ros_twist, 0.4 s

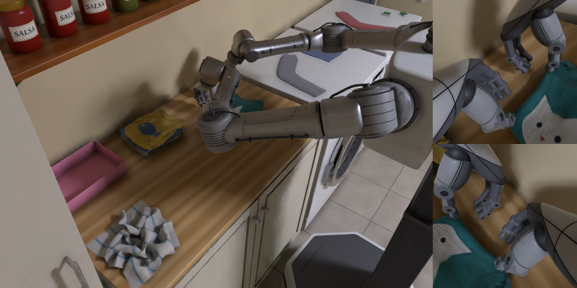R 752 3 45, -22 5 -98, 84 52 -16, 33, tips 15 26 134, 25 76 135, 7 76 135, -12 76 132. L 729 97 46, -19 -13 -97, -97 20 16, 33, tips 15 -26 134, 25 -75 135, 7 -75 135, -11 -76 132. Base. Camera -101 976 915, 50 -55 -67, -74 -67 0

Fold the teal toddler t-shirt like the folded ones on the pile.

right_twist: {linear: {x: -0.016, y: -0.008, z: 0.086}, angular: {x: 0.08, y: -0.12, z: -0.01}}
right_gripper: {position: 0.038}
right_thumb: {thumb_x: -0.001, thumb_y: -0.006, thumb_z: 0.000}
right_index: {index_x: 0.000, index_y: 0.005, index_z: 0.000}
right_middle: {middle_x: 0.000, middle_y: 0.006, middle_z: 0.000}
right_ring: {ring_x: 0.000, ring_y: 0.003, ring_z: 0.000}
left_twist: {linear: {x: -0.017, y: 0.030, z: 0.086}, angular: {x: -0.03, y: -0.14, z: -0.13}}
left_gripper: {position: 0.037}
left_thumb: {thumb_x: -0.001, thumb_y: 0.005, thumb_z: 0.000}
left_index: {index_x: 0.000, index_y: -0.005, index_z: 0.000}
left_middle: {middle_x: 0.000, middle_y: -0.005, middle_z: 0.000}
left_ring: {ring_x: 0.000, ring_y: -0.005, ring_z: 0.000}
cmd_vel: {linear: {x: 0.000, y: 0.000}, angular: {z: 0.000}}
